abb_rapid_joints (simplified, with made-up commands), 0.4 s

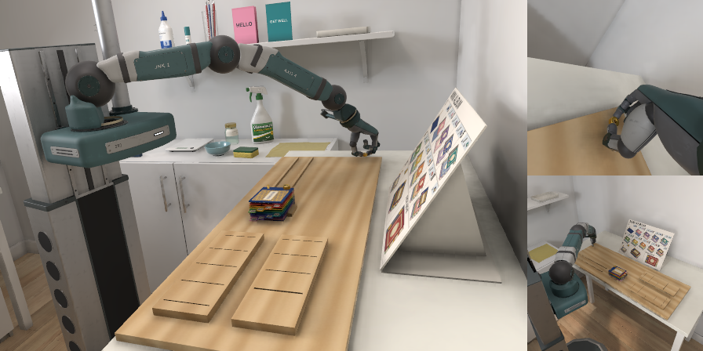R joints -50 77 45 22 0, 548 600 23, 0 0 -100, 65 76 0, 5, tips 18 32 107, 18 60 108, 7 44 65. Torso joints 723. Base. Camera 992 -650 414, -53 79 -31, 84 53 -9
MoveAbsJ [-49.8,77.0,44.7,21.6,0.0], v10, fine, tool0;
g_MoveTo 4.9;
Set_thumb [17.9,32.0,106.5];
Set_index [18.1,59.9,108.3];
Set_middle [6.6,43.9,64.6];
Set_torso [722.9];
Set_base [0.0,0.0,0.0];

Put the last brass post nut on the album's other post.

MoveAbsJ [-46.9,60.9,74.5,7.5,-0.2], v300, fine, tool0;
g_MoveTo 0.0;
Set_thumb [17.7,35.4,104.8];
Set_index [19.2,53.9,105.5];
Set_middle [6.6,44.9,62.8];
